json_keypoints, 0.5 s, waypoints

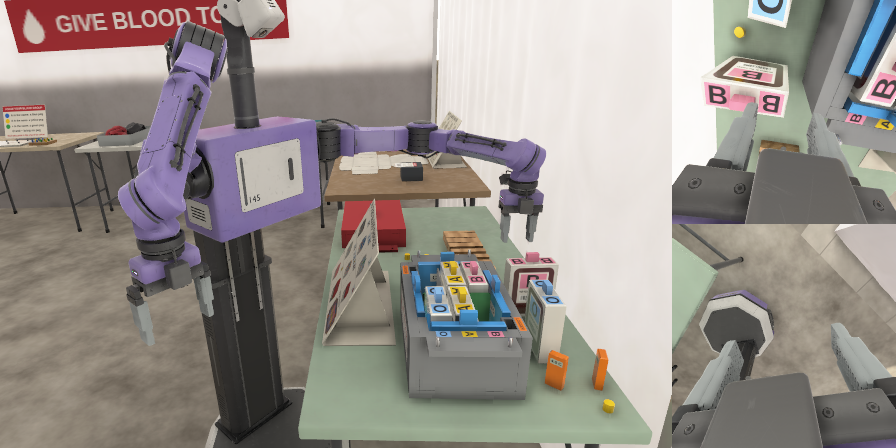R 374 -406 324, 0 0 -100, 0 -100 0, 94. L 581 429 246, -1 0 -100, -75 -66 1, 54. Base. Camera 1016 -671 724, -66 66 -36, 72 69 -5
{"right": {"points": [373.8, -405.6, 443.6, 374.0, -348.6, 323.6, 374.0, -462.6, 323.6]}, "left": {"points": [581.6, 428.9, 365.9, 552.9, 404.5, 246.2, 608.4, 452.8, 245.7]}, "base": [0.0, 0.0, 0.000]}

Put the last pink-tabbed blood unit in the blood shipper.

{"right": {"points": [373.9, -405.7, 443.4, 374.0, -348.6, 323.5, 374.1, -462.6, 323.4]}, "left": {"points": [606.0, 479.9, 340.9, 578.4, 455.7, 220.8, 633.6, 504.5, 220.9]}}
